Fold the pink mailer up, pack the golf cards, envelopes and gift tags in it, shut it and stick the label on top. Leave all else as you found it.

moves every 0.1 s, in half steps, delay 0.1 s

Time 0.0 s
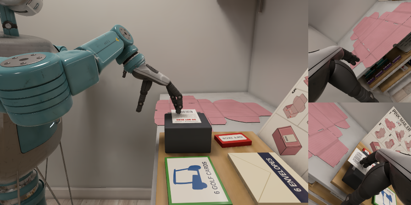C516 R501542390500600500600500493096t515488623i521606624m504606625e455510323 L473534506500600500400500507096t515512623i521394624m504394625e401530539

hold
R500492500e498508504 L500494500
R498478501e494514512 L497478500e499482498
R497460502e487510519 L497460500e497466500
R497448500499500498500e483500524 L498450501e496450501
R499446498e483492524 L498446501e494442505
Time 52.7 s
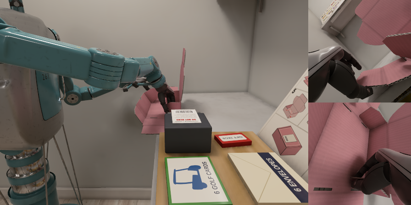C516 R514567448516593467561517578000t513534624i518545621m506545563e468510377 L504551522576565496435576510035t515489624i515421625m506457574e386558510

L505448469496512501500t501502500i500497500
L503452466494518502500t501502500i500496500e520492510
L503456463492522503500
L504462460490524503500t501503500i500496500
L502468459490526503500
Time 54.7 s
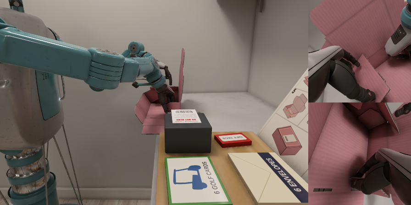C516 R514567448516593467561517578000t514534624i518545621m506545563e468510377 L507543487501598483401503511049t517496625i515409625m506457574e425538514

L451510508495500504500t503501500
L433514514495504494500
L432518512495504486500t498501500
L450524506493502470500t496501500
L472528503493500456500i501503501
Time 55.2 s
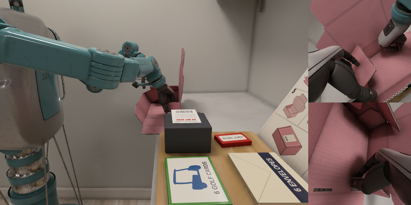C516 R514567448516593467561517578000t514534624i518545621m506545563e468510377 L494545489507597479401510512051t518497625i515406625m506457574e409547518

L486530501494498450500i501504501
L494528502494498455500t499500500i501505501e402544470
L506522501497498472500i501505501
L520518500t499494501i501506501
R501530492 L539514499500500500500t499491501i500508501m500500498
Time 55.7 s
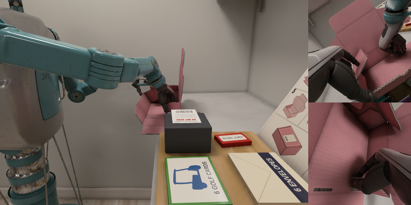C516 R514567448516593467561517578000t514534624i518545621m506545563e468510377 L493550489541588475410544509051t516499625i515409626m506457574e391556513

L548510498501500504500t500491500i500507500m500500497
L536508499t500492500i500506500m500500497
Lt500491500i500506500m500500497
Lt500494500m500500497
Lt500494500m500500497
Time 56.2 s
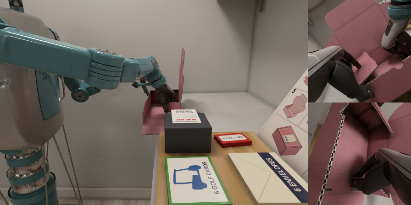C516 R514567448516593467561517578000t514534624i518545621m506545563e468510377 L499551489539589475410542509040t515491625i515417626m506457570e397555512

Lt500495500i500502500m500500497
L510512500508500514500t500497500i500500499m500499498
L516520496521496536500t500498500i500499500m500499500
L520524493532490544500t500499500m500500502
L515524494536486536500i500498500
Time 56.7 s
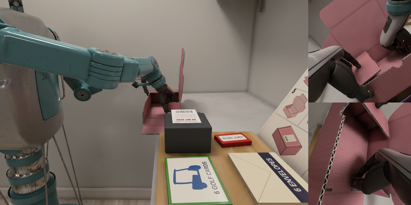C516 R514567448516593467561517578000t514534624i518545621m506545563e468510377 L500552489525595485404527510041t515492625i515416626m506456567e407551512

L512524499540482525500t500498500m500500503
L510524500542480521500t500498500
L510528500545480522500m500500502
L510532500547482528500t500498500
L509526506536488523500m500500501
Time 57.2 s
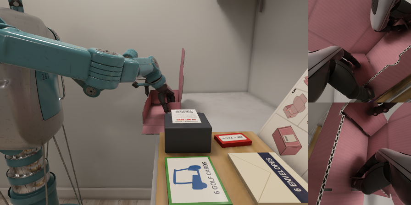C516 R514567448516593467561517578000t514534624i518545621m506545563e468510377 L500557489503597523400503500043t515493625i516414625m506456571e420545506

L507512513518494512500m500500501
L504502516504498502500i499500500
L504496516496500498500t500498500i499500500m500500501
L503486515483500497500
L503474515464498499500
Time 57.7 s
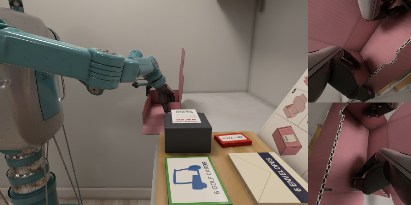C516 R514567448516593467561517578000t514534624i518545621m506545563e468510377 L501558491495595532400496496043t515494625i517414626m506456572e422544506

L503478515457496499500
L503496510463498497500
L503512508476498498500
L504518505489498498500
L505520504
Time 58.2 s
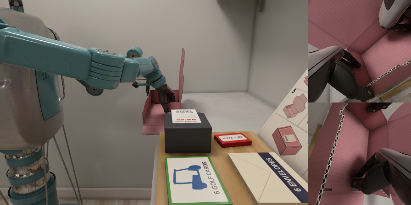C516 R514567448516593467561517578000t514534624i518545621m506545563e468510377 L500556492496600504400497496043t515493625i516414626m506456573e419546507

L504522502
L502524503
R500532493 L502524503
hold
hold
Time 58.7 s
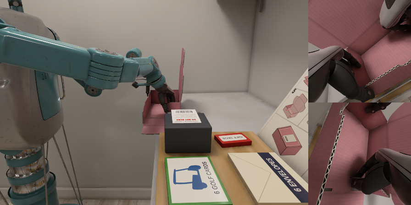C516 R514567448517593468561516578000t514534624i518545621m506545563e468510377 L501557492499600504400500496043t515494624i516416626m507457572e419546507

R503504498
R503504493
R504502495
R502498496498500501500
R504498499
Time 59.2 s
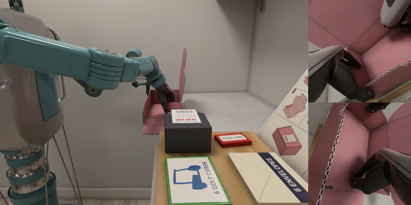C516 R514566447515593467561518577000t513535624i518546622m506545563e468510376 L501557492500600504400500496043t515494624i516416626m507457572e418546507

hold
hold
L500526503
L500530503
L501532504
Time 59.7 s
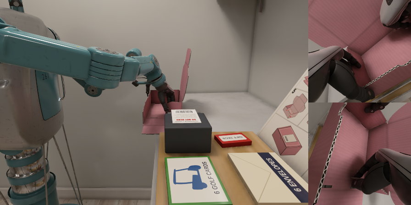C516 R514566447515593466561518577000t513535624i518546622m506545563e468509377 L501557492500600504400500496043t515494624i516416626m507457572e418547507

L501534504
hold
L500534503
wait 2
R504508502
R504512502
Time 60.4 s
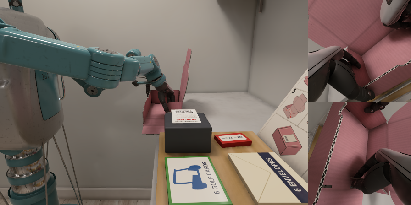C516 R514566447515593467561518577000t513535624i518546622m506545563e468509377 L501557492501600505400501496043t515495624i516417626m507457572e418547507

R503518500
R504520499
R504520499
R504524499
R504526499
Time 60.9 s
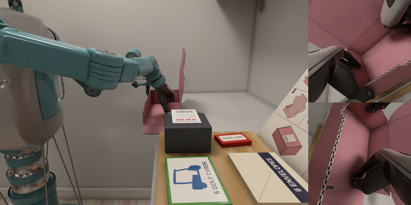C516 R514567447516593467561517578000t514534624i518545621m506545563e468510377 L501557492501600505400501496043t515495624i516416626m507457572e418547507

R503528498
R503528498
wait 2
L499520498513500515500
R503530498 L496506495528502519500
L498500494532502517500
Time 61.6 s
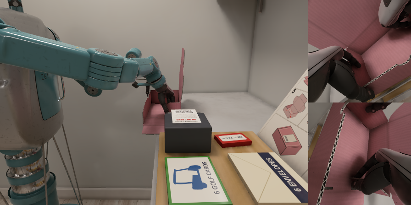C516 R514568448516593467561518577000t514533624i518543621m506545563e468510377 L500557491495598518400495496043t515493625i516414625m506456573e421545507

Rt505531488i503487493 L500494497525502511500t500504500i499496500
R501528494 L503498500516502506500t500499500i499500500
R501526494 L504508505511500502500
L504514509508500501500
L503514510501500502500
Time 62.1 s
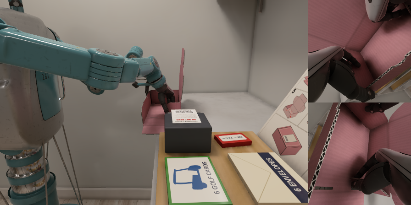C516 R514567448516593467561517578000t513534624i518544621m506545563e468510377 L499557491492595531400492497044t515494624i516413626m506456573e423543506

R502528496 L505500514481498501500
L504486516463496500500
L504492516460494499500
L504506509467494499500i499500500
L504516505482496498500
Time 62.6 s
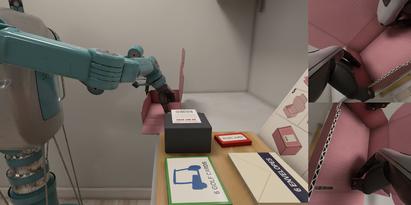C516 R514567448516593467561518578000t513534624i518544621m506545563e468510377 L499556492492600504400492496043t515493625i516414626m506456573e421544507

L504520505
L502524503
L502528503
R502530496
hold
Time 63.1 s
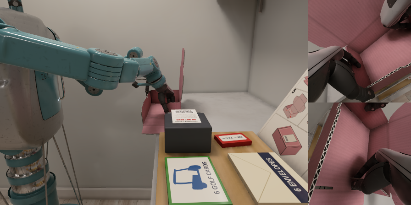C516 R514567448516593467561517578000t513534624i518544621m506545563e468510377 L500557492495600503400495496043t515494624i516415626m506456572e420545507

hold
R504504499
R502504496
R505500496 L500528503
R503496498
Rt505527488i504483490
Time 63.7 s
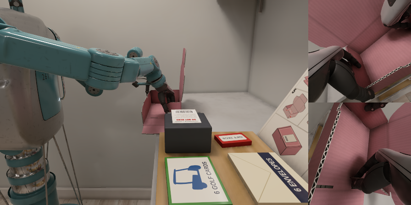C516 R514566447515593467561518577000t513536624i518546622m506545563e468510377 L500557492496600503400496496043t515494624i516416626m507457572e420546507

hold
hold
hold
hold
R504506502
hold
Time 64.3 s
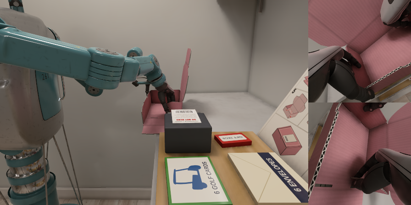C516 R514566447515593467561518577000t513535624i518546622m506545563e468510377 L500557492496600503400496496043t515494624i516416626m507457572e420546507

hold
hold
L498530504
L498532504
L498534504
L498536504
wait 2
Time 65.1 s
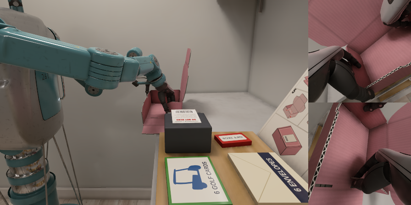C516 R514566447515593467561518577000t513535624i518546622m506545563e468510377 L500557492497600503400497496043t515494624i516416626m507457572e419546507

R506508501
R506514501
R506518501
R504522499
R504522499
R504524499
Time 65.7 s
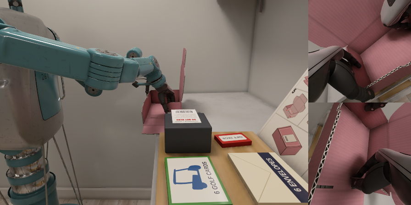C516 R514567447516593467561517578000t514535624i518545621m506545563e468510377 L500557492497600503400497496043t515494624i516416626m507457572e419546507

R503526498
R503528498t505529488i503486492
hold
hold
L500520497514502512500
R503530498 L501508492531502512500
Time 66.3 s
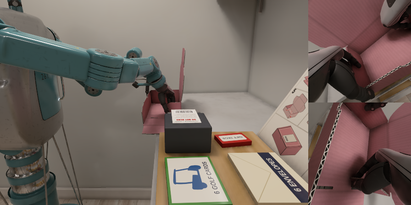C516 R514567448516593467561517577000t514534624i518544621m506545563e468511378 L500557492496600508400496496043t515493624i517415626m507456572e420545507

L505502489533502511500
R502528496 L504498492526502506500
L504500499518502504500
R501526494 L505508504511500502500
L505514506508500501500
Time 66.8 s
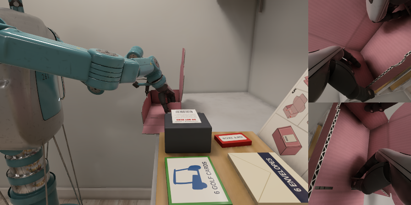C516 R514567448516593466561518577000t514534624i518544621m506545563e468511378 L500556491492595529400492496043t515493625i516414626m506456573e424543506

R502526496 L504512509501500502500
L504496512480498500500
R502528496 L504484516462496498500
L506490515459496498500
L505506511467496499500
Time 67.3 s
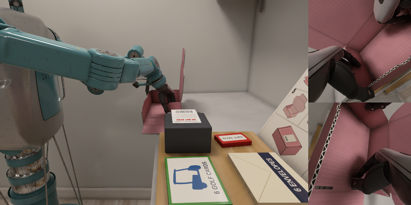C516 R515567448516593466561518577000t514534624i518544621m506545563e468511378 L500555493492599510400492497043t515493625i517414626m506456573e422544507

L504516505483496500500
L502520503
L502522503
L502526503
L502528503
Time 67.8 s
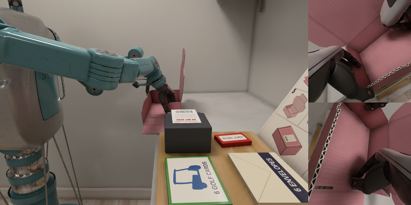C516 R515567448516593467561517577000t514534624i518544621m506545563e467511378 L500557493494600503400495496043t515493624i516415626m506457572e420545507

hold
L500526503497500507500
R502530496
hold
R506504501500500500500
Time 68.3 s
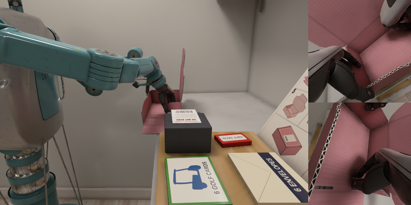C516 R514567448516593466561518577000t514534624i518545621m506545563e467511378 L500557493495600503400495497043t515493624i516415626m507456572e420545507

R504504499500500503500
R502504496
R499500496
R502496499t505528488i504483490
hold
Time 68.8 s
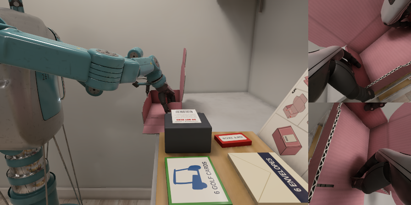C516 R514567447515593467561518577000t513536624i518546622m506545563e468510377 L500557493495600503400495497042t515493624i516415626m507457572e420546507

hold
Lt500504500i499494500
hold
Lt500503500i499496500m500500503
L498522501i498496499
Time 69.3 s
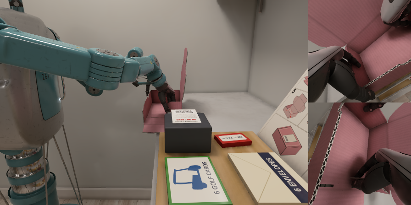C516 R514566447515593467561518577000t513536624i518546622m506545563e468510377 L500557493495600503400495496046t515496625i516413626m507457573e420545507

L502498499497500510500i498495499m499499503
L505470496498502511500i498497499
L507454493499504508500
R499498498 L505456486499506506500t500499500i500501500e532470504
L516474478495514504500t500496500i501505500m500500499e528472505
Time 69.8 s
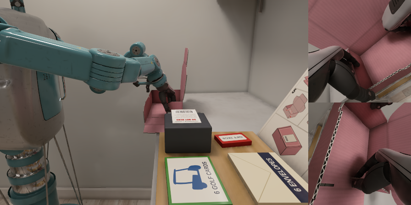C516 R515566447515593467561518578000t513536624i518546622m506545563e468510377 L501549491489599503401489499048t515496625i514410625m506456575e426540507

L533488474494522502500t500499500i501501500e526470506
L542496470493528500500e527466507
L542502472494526499500e524472502
L526528481496516495500t500501500
L509558489496508491500
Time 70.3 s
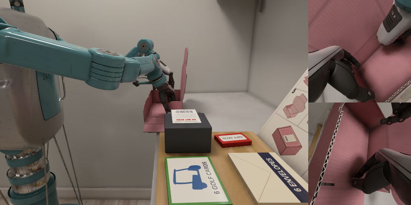C516 R515566447515593467561518577000t513536624i518546622m506545563e468510377 L510550484489599501402489519046t515495625i515411625m506456574e432534508

L499580496496502488500
L497586500496500488500
L494570499
L496548501
L500530500
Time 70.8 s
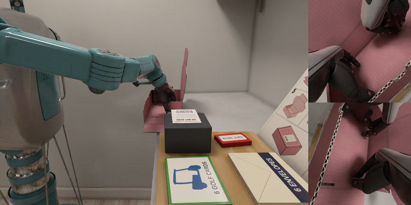C516 R515566447515593467561518577000t513536624i518546622m506545563e468510376 L510566483498600498402498521046t515495625i515412625m506456574e423543507

Rt505524490i503485491 L498532501
R501500502498498501500t505521493i502488494 L497532502
R501500502498496501500t504516495i502491496
R500498500500492500500t501506498i500496498 L494532502i500496501
R499498498500490500500t499500500i498499500 Lt500499500
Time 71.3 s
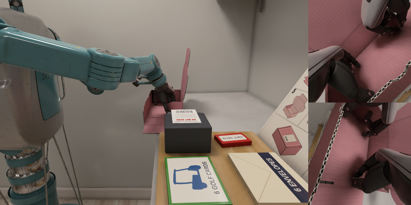C516 R514566447516593467558518579000t514536624i520548623m506545563e468510376 L510567483500600498402500521046t515496624i515414625m506456574e422544507

R499494498498488501500t499499499i498500499 Li500495501
R499492498498488501500i500499499
R499492496500490500500t500500499i500500499
R500490493501494502500t500498500i499502500 Li501494500
R498466494508502501500t501493500i498512501m500500502 Lt501497500i501498500
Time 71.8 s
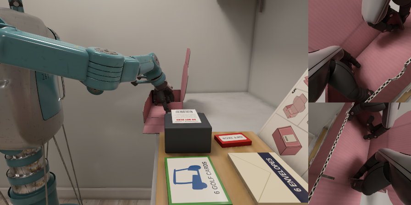C516 R513564445519593469551518584000t512533624i517549622m506545563e469509372 L510566483500600497402501521045t515495624i515413626m506456574e422544508

R497442492516512501500t502497500i498511502 Lt501491500i501505500m500500498
R493430487526518501500t502495500i498513502m500499506 Lt501486500i501511500m501500497
R487434485533524501500t501498501i499508502m500499504 Lt501487500i501510500m501500497
R469456478538532498500t501494500i500510501m500499507e492512431 Lt500492500i500507500m500500497
R450482475540540491500t501499500i500504501 Lt500497500i500504500m500500497
